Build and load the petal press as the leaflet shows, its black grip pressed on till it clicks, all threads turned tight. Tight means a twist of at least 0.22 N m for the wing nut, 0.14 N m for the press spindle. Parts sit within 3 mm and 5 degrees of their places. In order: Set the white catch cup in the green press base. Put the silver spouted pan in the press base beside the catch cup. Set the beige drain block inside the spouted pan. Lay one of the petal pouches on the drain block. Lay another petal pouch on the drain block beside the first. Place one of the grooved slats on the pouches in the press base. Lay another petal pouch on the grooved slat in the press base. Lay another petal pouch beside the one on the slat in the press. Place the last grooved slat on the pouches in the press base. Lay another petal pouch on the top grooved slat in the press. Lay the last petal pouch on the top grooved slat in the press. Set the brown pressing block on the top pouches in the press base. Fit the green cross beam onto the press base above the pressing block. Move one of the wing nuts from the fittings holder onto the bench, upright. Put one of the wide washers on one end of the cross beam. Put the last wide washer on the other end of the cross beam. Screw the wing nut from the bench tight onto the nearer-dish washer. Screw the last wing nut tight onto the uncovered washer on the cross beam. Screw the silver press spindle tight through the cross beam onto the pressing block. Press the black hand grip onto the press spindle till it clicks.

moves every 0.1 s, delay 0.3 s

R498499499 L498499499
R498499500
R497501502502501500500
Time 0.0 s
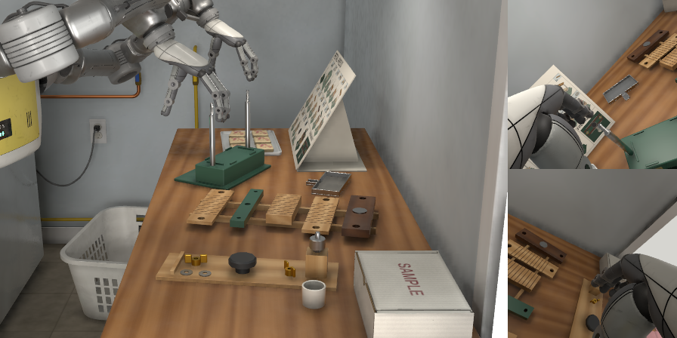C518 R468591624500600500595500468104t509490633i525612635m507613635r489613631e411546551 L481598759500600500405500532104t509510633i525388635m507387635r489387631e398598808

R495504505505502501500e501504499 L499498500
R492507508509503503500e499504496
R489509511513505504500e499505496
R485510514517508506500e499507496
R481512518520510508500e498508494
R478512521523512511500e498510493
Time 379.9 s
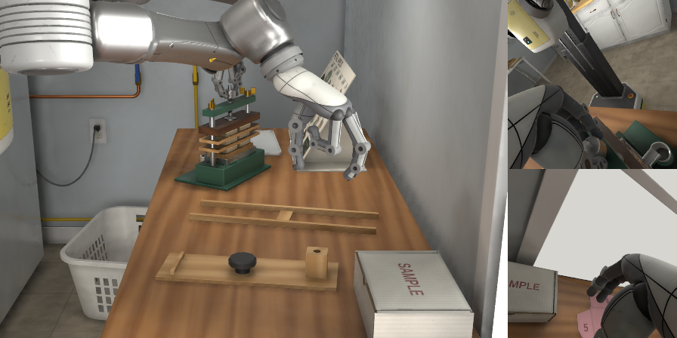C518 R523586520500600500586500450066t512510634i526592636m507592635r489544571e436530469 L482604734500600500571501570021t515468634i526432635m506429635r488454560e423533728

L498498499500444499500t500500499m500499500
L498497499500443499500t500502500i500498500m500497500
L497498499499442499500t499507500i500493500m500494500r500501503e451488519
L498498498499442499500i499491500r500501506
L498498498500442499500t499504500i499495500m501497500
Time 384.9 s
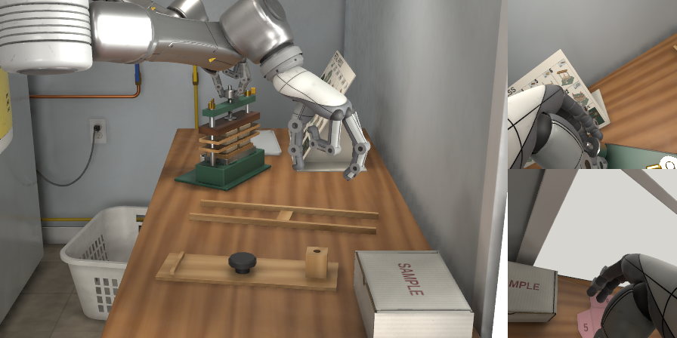C518 R523586520500600500586500450066t512510634i526592636m507592635r489544571e436530469 L482605733499600501400499500020t515469634i525433635m505431635r489455561e373526743

L499499502500538500500t502469488i498516494e528496496
L499499502500539501500t502469488
L499499502499546501500t501470488
L499499501499554501500t501470488
L500499501499558501500t501470488
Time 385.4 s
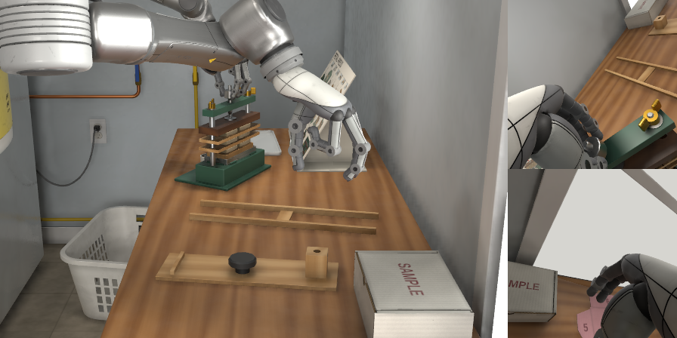C518 R523586520500600500586500450066t512510634i526592636m507592635r489544571e436530469 L482605733500600501421499561020t515469633i526433635m506431635r489454560e382524742

L500499501500559501500t501470488
L500499501500559501500t501470488
L500499501500559501500t501470488e558515476
L500499500500548501500t500470488
L501498499501535501500t500470488
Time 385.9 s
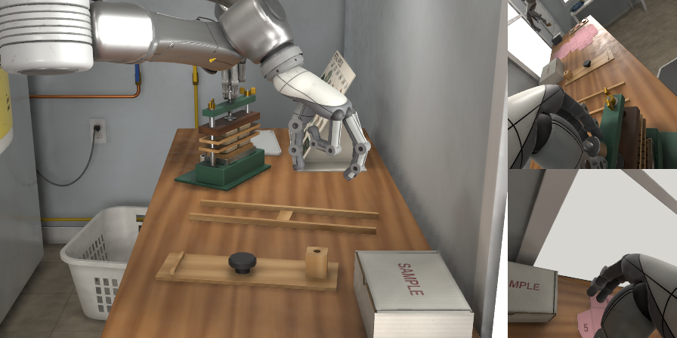C518 R523586520500600500586500450066t512510634i526592636m507592635r489544571e437530469 L481605734501600501498500600020t516468633i526433635m506431635r489454560e402528738

L501498499501528501500t500470488
L501499498501525501500t500471489e523501485
L501498497500518501500t500471489
L501498497t500471488
Lt499471489
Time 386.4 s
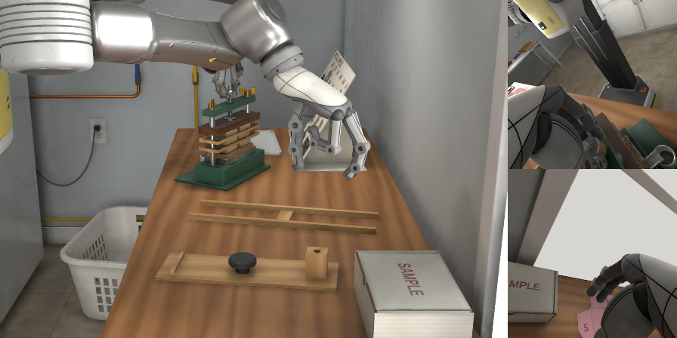C518 R523586520500600500587500450066t512510634i526592636m507592635r489544571e436530469 L481605734500600500562500578020t516468633i526433635m505430635r489454560e419533731

L500498498501502500500t499472489i497517494
Lt499472489
Lt499472489
Lt499476491i497515495m501515494
Lt499490497i499506498m501506498
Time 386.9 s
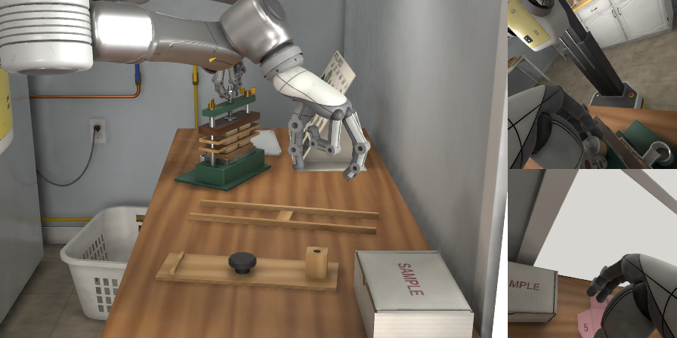C518 R523586520500600500586500450066t512510634i526592636m507592635r489544571e436530469 L482605734500600500571500571020t516467633i526432635m505431635r489454560e423533728

L500497497t500501500i501500500m500500501
Li500499500m500499500
hold
L499493498t500500499m500499499
L499487498t500502500i499499500m500498500
L499479495500498500500t499506500i499494499m500494499r500501502
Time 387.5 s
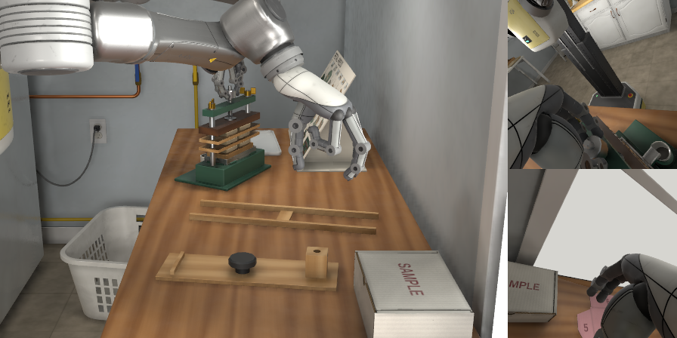C518 R523586520500600500586500450066t512510634i526592636m507592635r489544571e436530469 L482604734500600500571500570024t515470633i527430636m504429636r489454560e423532728

L499475489500495500500t498509501i499490499m501492500r500501506
L500478472500486500500t498510501i500488500m502490500r500503507
L501487454500476500500t498510500i500489500m502490500r500502507e485486505
L502496441500469500500t498509500i500491500m501490500r500501505e483486506
L502503436499467499500e481489507
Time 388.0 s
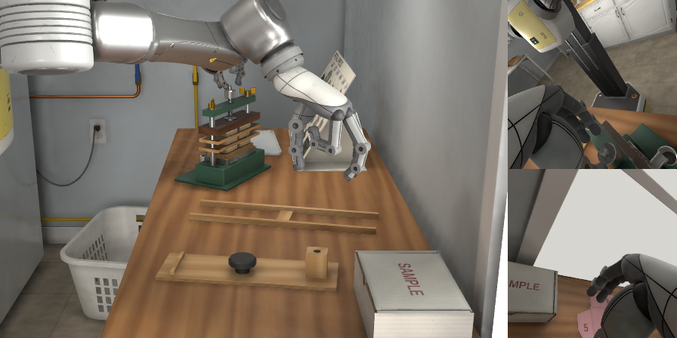C518 R523586520500600500586500450066t512510634i526592636m507592635r489544571e436530469 L483596729500600501565500576043t514479634i525419635m505420635r489456565e420528729

L502508434499466499500r500500502e482492507
L502511434499465499500e485494506
L502512434499465499500e489495504
L502513434498466499500e494493500
L502512435499466499500e501488495
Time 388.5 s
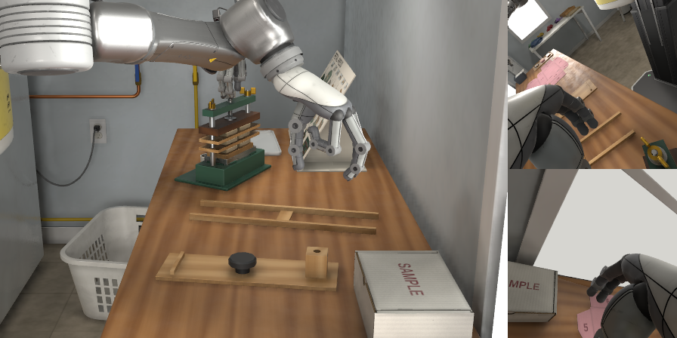C518 R523586520500600500586500450066t512510634i526592636m507592635r489544571e436530469 L484598698499600502514498599061t512488634i525410635m506410635r489457571e410522733

L502512436499466499500e508484490
L501509446499472498500e512483487
L500507459498480498500e513482485
L500505470499485498500e515482483
L501505474499486498500e517480479
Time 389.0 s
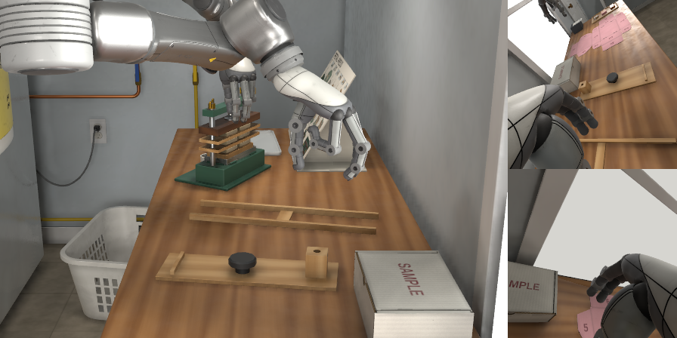C518 R523586520500600500586500450066t512510634i526592636m507592635r489544571e436530469 L486604667499600502458498591061t512488634i525410635m506410635r489457571e410515730

L500505473499486499500e517487482
L499506469499486500500e516510495
L499507467500485500500e517531505
L500508467500484499500e519540507
L501508464499483498500
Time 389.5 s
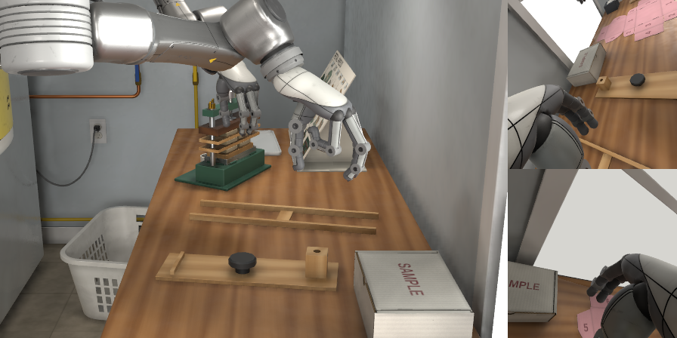C518 R523586520500600500586500450066t512510634i526592636m507592635r489544571e436530469 L487607654499600501438499578061t512488634i525410635m506410635r489457571e416508723

L502511453499479498500
L503514442499477499500
L504516436499478499500e556529455
L504517435500481499500e555524446
L503519436500486499500e550524440
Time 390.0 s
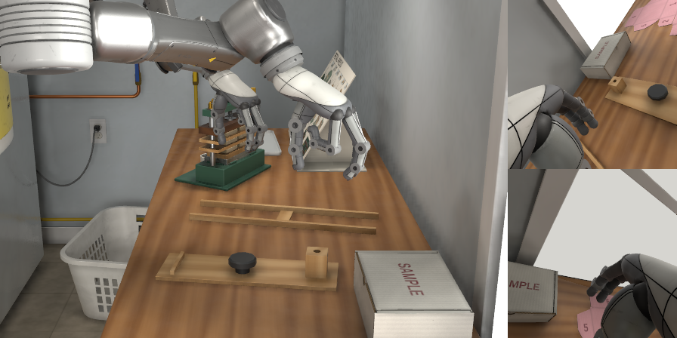C518 R523586520500600500586500450066t512510634i526592636m507592635r489544571e436530469 L488612631499600501414499551061t512488634i525410635m506410635r489457571e433527719

L502521437500491499500e543525440
L503525440e536527439
L503530444e528531445
L502536453e521534453
L501541465e514537462
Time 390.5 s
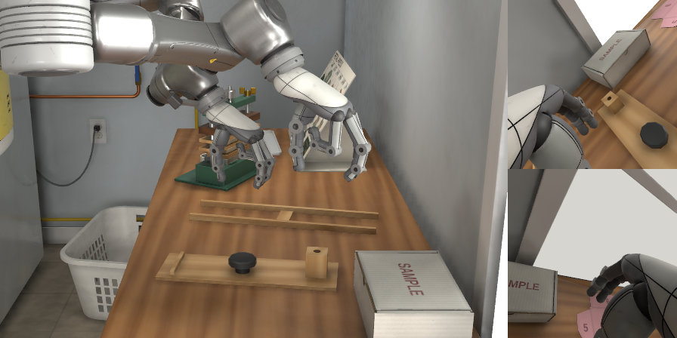C518 R523586520500600500586500450066t512510634i526592636m507592635r489544571e436530469 L490622598499600500405499531061t512488634i525410635m506410635r489457571e456539690

L501537481
L499533494
L499517501
hold
hold
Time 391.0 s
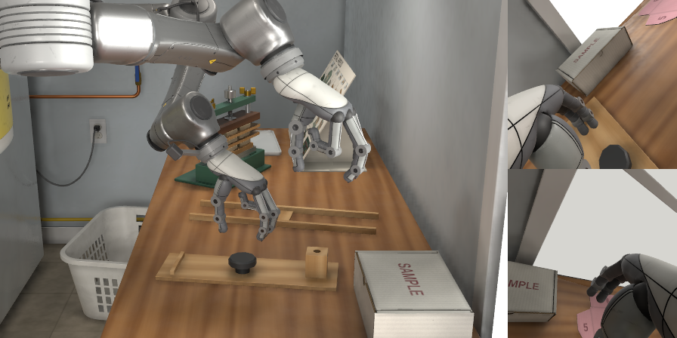C518 R523587519500600500586500450066t512510634i526592636m507592635r489544571e436529469 L492641583500600501405499531061t512488634i525410635m506410635r489457571e462555673

hold
hold
L500500501
L500500502
L499499503
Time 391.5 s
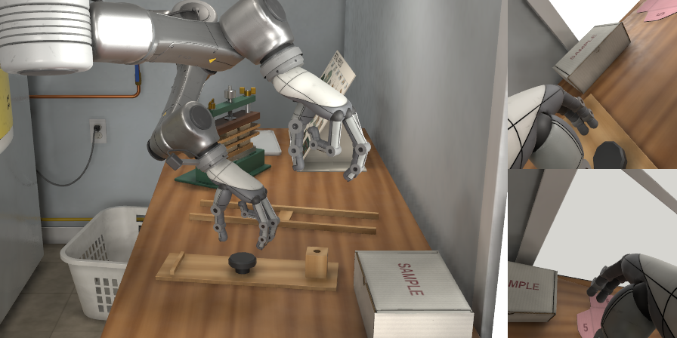C518 R523586519500600500586500450066t512510634i526592636m507592635r489544571e436529468 L491642583500600500405500532061t512488634i525410635m506410635r489457571e462556673

hold
hold
hold
L499505501
L499511502
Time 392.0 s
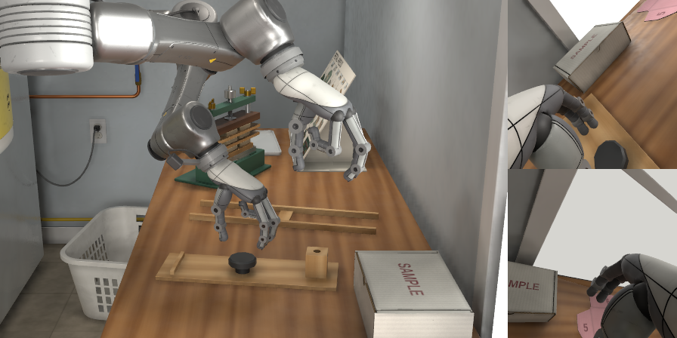C518 R523586520500600500586500450066t512510634i526592636m507592635r489544571e436529469 L491642583500600500405500532061t512488634i525410635m506410635r489457571e462556674

L499519502e500513497
L499522502
L498519501
L499512501
hold
L499501501
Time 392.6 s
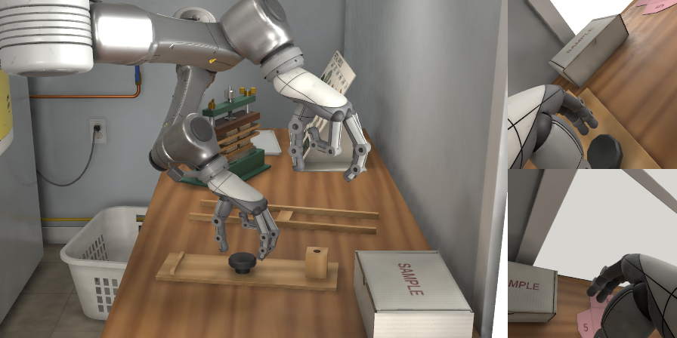C518 R523587520500600500586500450066t512510634i526592636m507592635r489544571e436530469 L492651584500600501405500531061t512488634i525410635m506410635r489457571e462563673

hold
hold
Lt501496500i500504500m500504500
Lt501494500i500505500m500505500
Li500505500m500505500
Lt501496500i500505500m500505500
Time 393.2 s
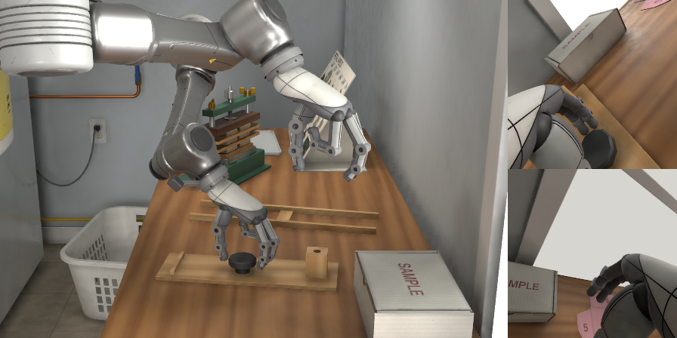C518 R523586520500600500586500450066t512510634i526592636m507592635r489544571e436530469 L491653584500600500405500532060t512487634i525411635m506411635r489457571e462564673

Lt501496500i500505500m500505500
Lt500501500i500499500m500505500
Lt500498500i500501500m500501500
Lt500492499i500503500m500502499r500500499
Lt501486498i500506499m500505498r500500497
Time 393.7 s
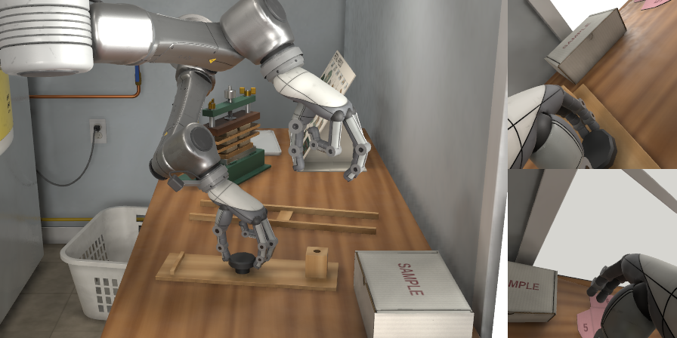C518 R523586520500600500586500450066t512510634i526592636m507592635r489544571e436530469 L492653584500600500405500532050t513484634i525416635m506418636r489457571e462564673

Lt501485498i499507499m500507498
L499496501t501485498i499508499m500508498r500500497
L499491501t501485498r500500497
L498483506t501485497r500500497
L498477515t501485497r500500497
L497473529t501485497r500499497e494475527
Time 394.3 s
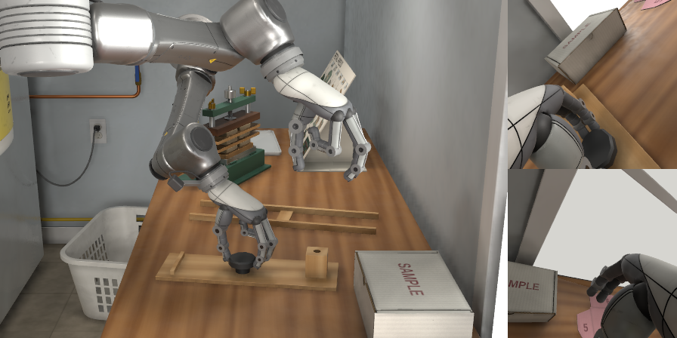C518 R523587520500600500586500450066t512510634i526592636m507592635r489544571e436530469 L492652584500600500405500532047t513481634i525418635m506419635r489457567e462563673

L497471544500499500500t501485498r500499497e488471540
Re503502502 L496472555t501485498e481472550
L495473560t501485498r500499498e475474554
L495474561t501485498e470474554
L495475560t501485498r500499499e466473552
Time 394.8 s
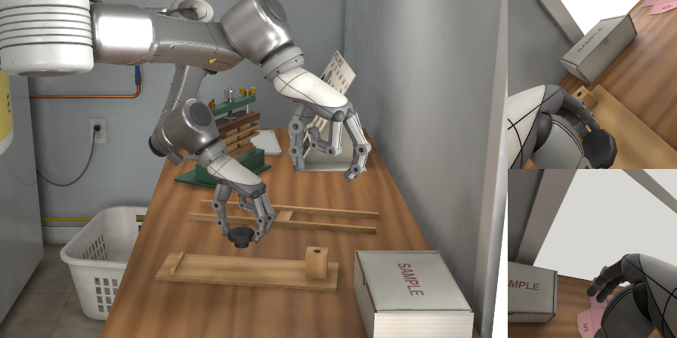C518 R523586520500600500586500450066t512510634i526592636m507592635r489544571e436530469 L491640597500600500405500531047t513481634i526418635m506419635r489456563e457551690

L495475560500499501500t501485498r500498499e462473548
L495475560t501485497e459473543
L496475561t501485497e455474541
L496476561t501485497e452475538
L496476560501499500500t501485498e452477532
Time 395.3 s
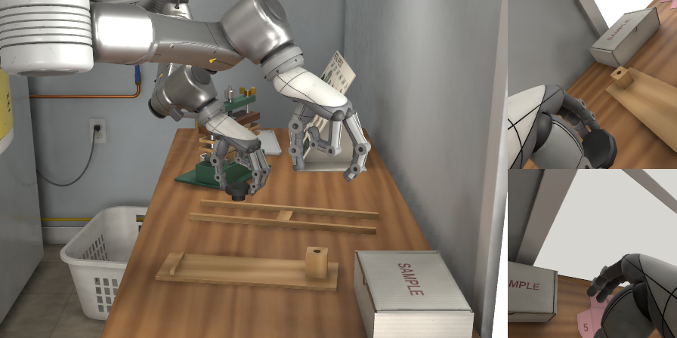C518 R523586520500600500586500450066t512510634i526592636m507592635r489544571e436530468 L489628624500600500405500530047t513481634i526418635m506419635r489454561e443541711

L495476559t501486498e450478529
L495475559t501486498e450480524
L496475559500499500500t501485498e450482520
L496475559t501485498
L495475559t501485498
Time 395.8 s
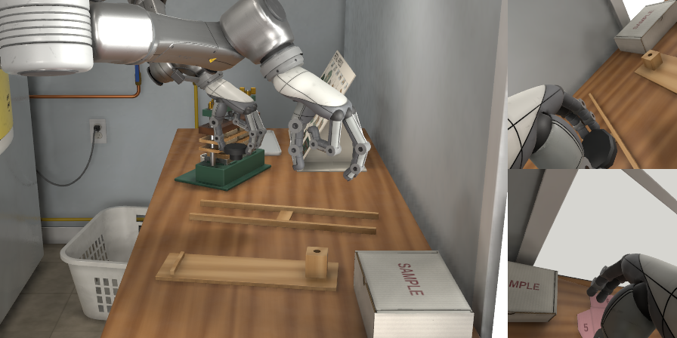C518 R523586520500600500586500450066t512510634i526592636m507592635r489544571e436530469 L487616655500600500404500529047t513481634i526418635m506419635r489453560e417528731

L495474559t500485498
L496475559t500485498
L496475559501499501500t500485498
L496475559t500485497
L495476559501499500500t500485497
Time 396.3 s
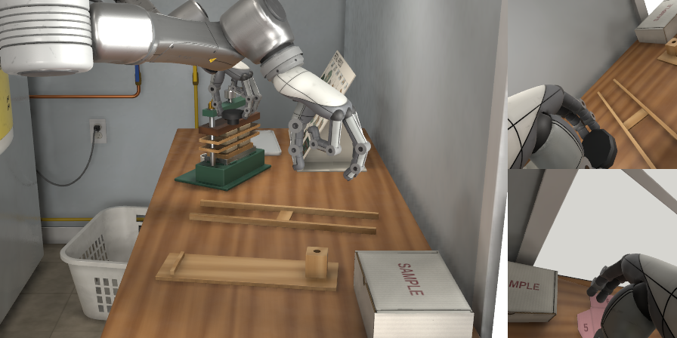C518 R523586520500600500586500450066t512510634i526592636m507592635r489544571e436530469 L485604686500600499404501528047t513481634i526418635m506419635r489453560e391522740

L495477559t500485497
L496479557t500485498
L496482553501499501500t500485498
L497492541t500485498
L498505523t500485498
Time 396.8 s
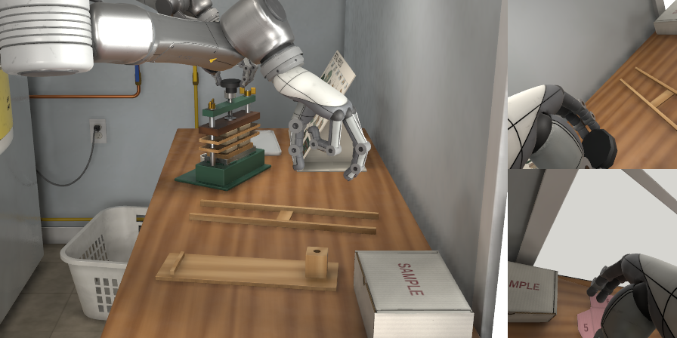C518 R523586520500600500586500450066t512510634i526592636m507592635r489544571e436530469 L483591719501600499404501527046t513481634i526418635m506419635r489453560e373524743

L498511508t500485498
L499507501t500485497
Lt500485497
Lt500485497
Lt500485498
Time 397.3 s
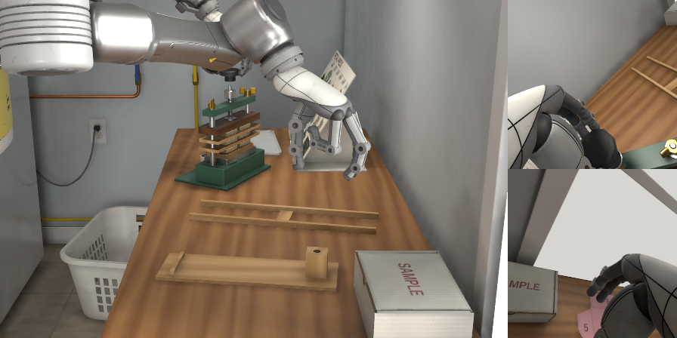C518 R523586520500600500586500450066t512510634i526592636m507592635r489544571e437530469 L482591734500600499404500526047t513481634i526418635m506419635r489453560e372524743

Lt500485498
Lt500485498
L498498497t500485498m500507499
L498498496t500485498
Lt500485497
Lt500485497
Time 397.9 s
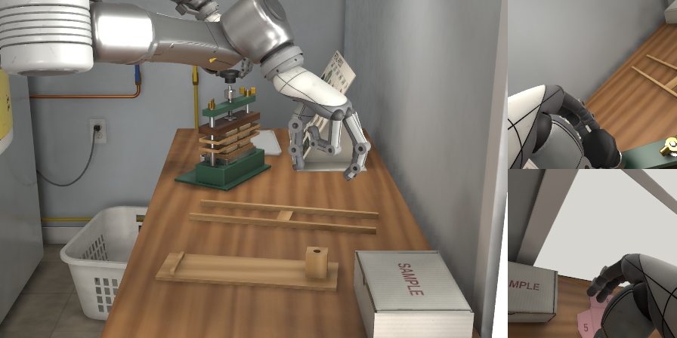C518 R523586520500600500586500450066t512510634i526592636m507592635r489544571e437530469 L482591734500600500403500526047t513481634i526418635m506419635r489453560e372524743

Lt500485497
Lt500485498
L499499499t500485498
L499500499t500485498
L498502499t500485497
L498503499t500485497
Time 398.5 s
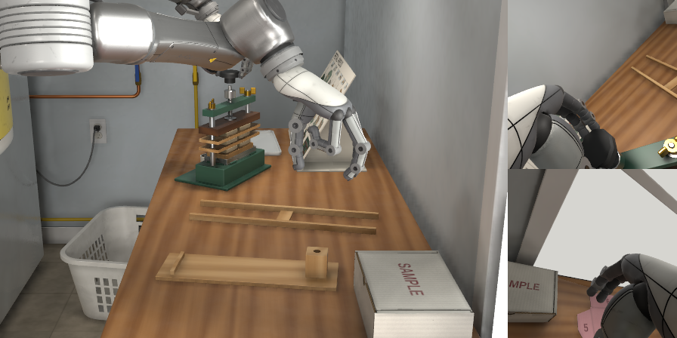C518 R523586520500600500586500450066t512510634i526592636m507592635r489544571e437530469 L482591734500600500403500526047t513481634i526418635m507419636r489453560e372524743

L499504499t500485497
L499504499t500486498
L499505499t500486498
L499505499t500485498
L499505499t500485498m500507498
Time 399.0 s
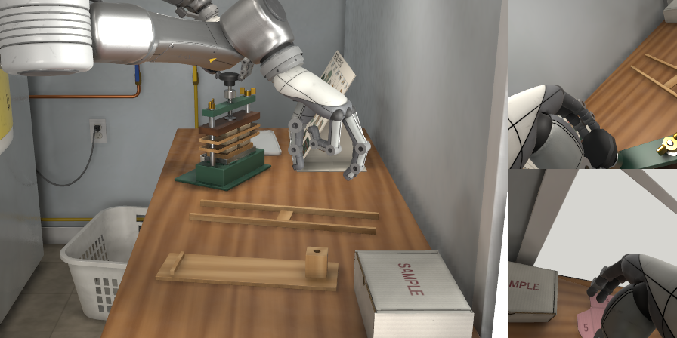C518 R523586520500600500586500450066t512510634i526592636m507592635r489544571e437530469 L482594734500600500404500526046t513481634i526418635m507419636r489453560e372524743

L499504499t500485498
L499502499t500485497
Lt500485497
Lt500485497
Lt500485498
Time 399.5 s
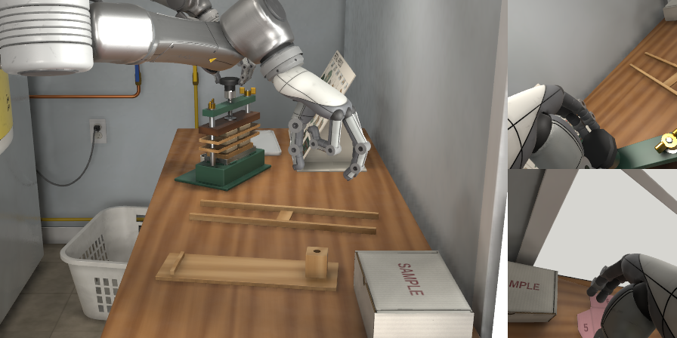C518 R523586520500600500586500450066t512510634i526592636m507592635r489544571e437530469 L482596734500600500403500526046t513481634i526418635m507419635r489453560e373524743

Lt500483497i499508499m500507498
Lt502469492i499515497m500514496r500501501
L498501499t504455485i498522495m499521493
L498503499t504455485
L499505499t504455484i497523495m499522493
L499507499t504455484r500499499
L499509499t504455484m500521493
L499511499t504455484i498523494
L498513500t505455483m500522492
L498513500t505455483
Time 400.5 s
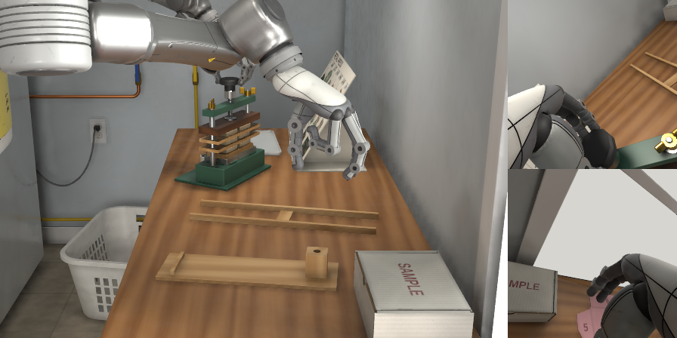C518 R523586520500600500586500450066t512510634i526592636m507592635r489544571e437530469 L482596734500600500404500526045t513480634i525419635m506420635r489454561e373524743

Lt505455484
L498512499t505454484
Lt505454484
Lt505454484
L499506499t505454484
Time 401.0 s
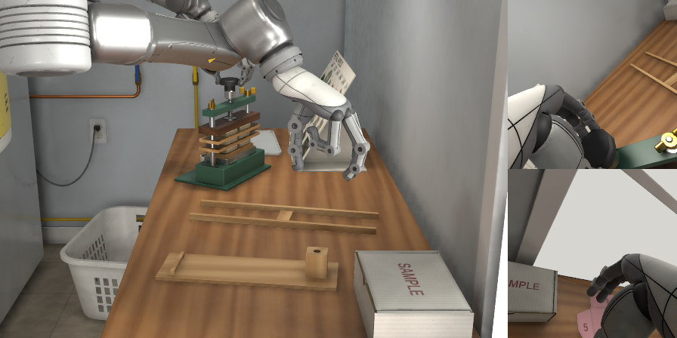C518 R523586520500600500586500450066t512510634i526592636m507592635r489544571e437530469 L482597734501600501403500526045t513481633i525420635m506421635r489453560e373524743

L499499499t505454484
L499497498t505454484
L499496498t505454484
Lt505454484
L499496498t505454484
Lt505454484
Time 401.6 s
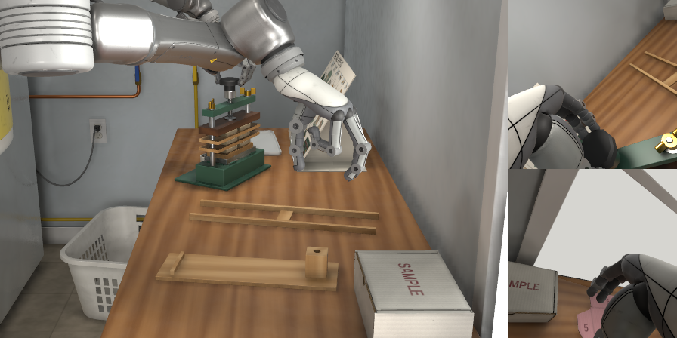C518 R523586520500600500586500450066t512510634i526592636m507592635r489544571e437530469 L482596734499600500403499526045t513481634i525420635m506421635r489453560e373524743

Lt505454484
Lt504460488i498519496m500518494
L499496498t501482497i499508499m500508498
L499495498t500501500i500500499m500501500
Li500499500m500499500
hold
Lt500499499i500499500m500499499
L498498499t500501500i500498500m500498500
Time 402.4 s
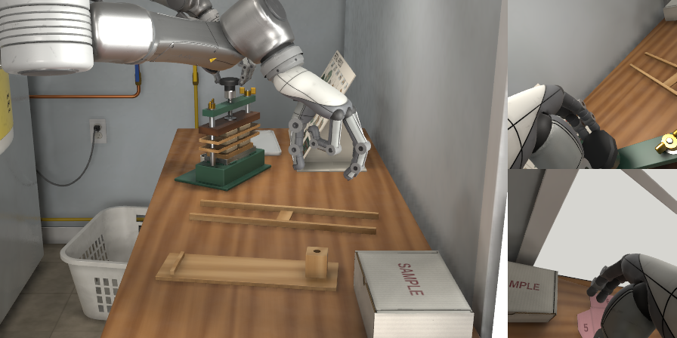C518 R523586520500600500586500450066t512510634i526592636m507592635r489544571e436530469 L483596734500600500403500526049t513484634i525418635m506420636r489453560e373524743

L499494499t499505500i500495500m500494500r500501502
L499488499t499507500i500491500m501491500r500502506
L498481499t499503500i500494500m501494500r500503507
L498475499r500502507
L499468499t500498500i500501500r500501505
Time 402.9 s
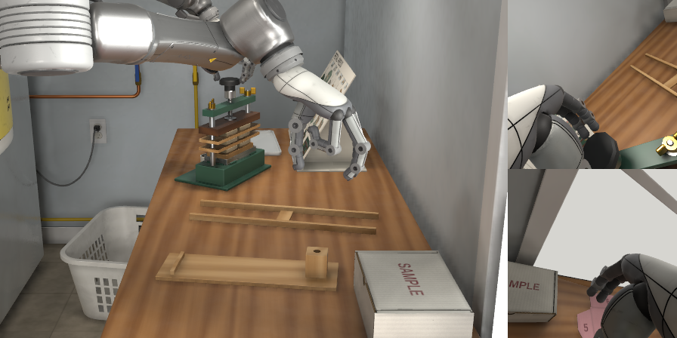C518 R523586520500600500586500450066t512510634i526592636m507592635r489544571e437530469 L483593733500600500403500526060t512489634i525412635m506413635r489454563e372524743

L499463499
L499459498r500500502
L499459498
L499464499
L499472499
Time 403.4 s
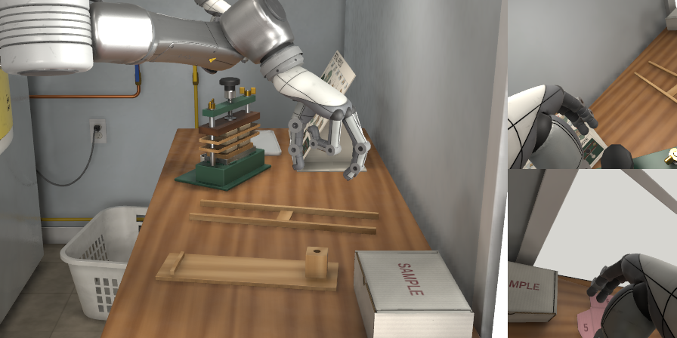C518 R523586520500600500586500450066t512510634i526592636m507592635r489544571e437530469 L482577733500600500404500526062t512488634i525410635m507410635r489457571e370523743

L499483499
hold
hold
L499499499
hold
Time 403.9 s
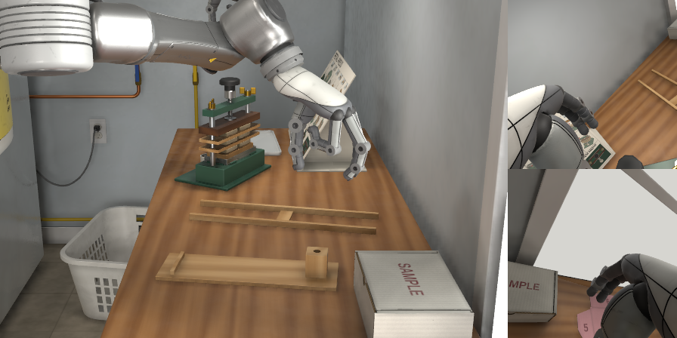C518 R523586520500600500586500450066t512510634i526592636m507592635r489544571e437530469 L482566734500600500403500526061t512488634i525411635m507410635r489457571e371522742

hold
hold
hold
hold
hold
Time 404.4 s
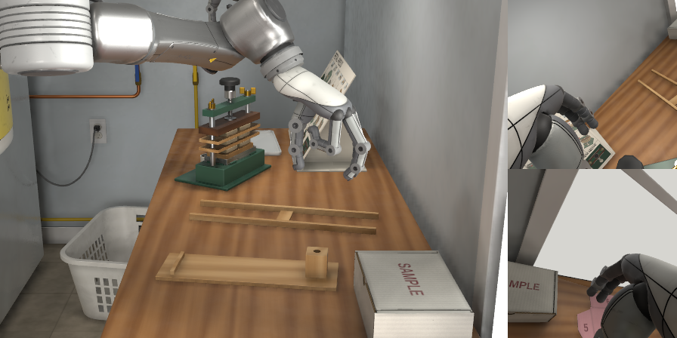C518 R523586520500600500586500450066t512510634i526592636m507592635r489544571e437530469 L482566734500600500403500526061t512488634i525411635m507410635r489457571e371522742

hold
hold
hold
hold
hold
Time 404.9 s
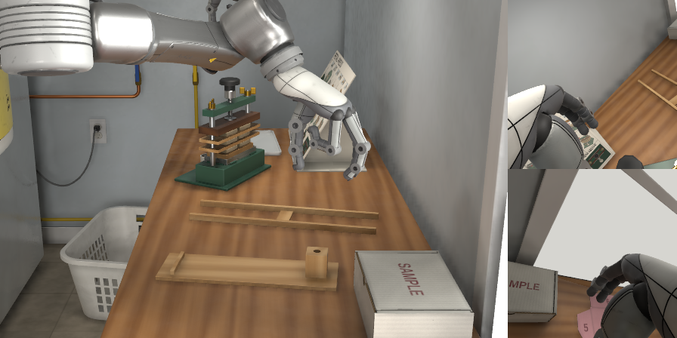C518 R523586520500600500586500450066t512510634i526592636m507592635r489544571e437530469 L482566734500600500403500526061t512488634i525411635m507410635r489457571e371522742

done
